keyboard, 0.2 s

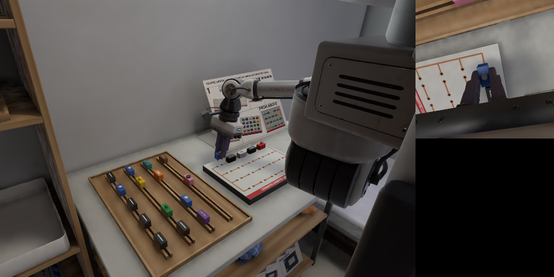R 52 446 776, -17 98 -12, -61 0 79, 17. Base. Camera 522, 1 45 89, 100 -2 0

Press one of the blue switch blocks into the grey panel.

> f9 x17
